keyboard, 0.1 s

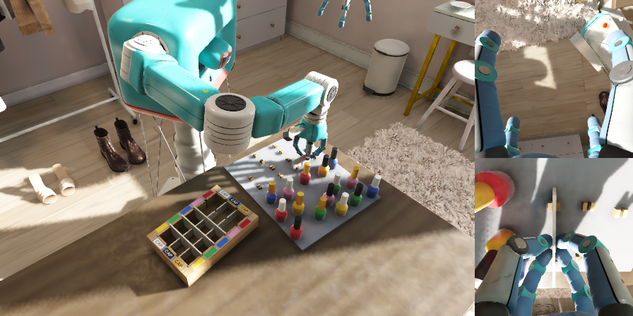R 191 649 707, 0 100 0, 18 0 98, 8, tips 0 -10 123, 11 0 123, 0 11 124, -11 0 124. L 322 390 1054, 0 100 0, -33 0 -94, 126, tips 0 73 123, 73 0 123, 0 -73 123, -73 0 123. Base. Camera 692, -1 68 73, 100 1 0

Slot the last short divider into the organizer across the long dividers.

R> x8 middle 0 -1 0 ring 1 0 0
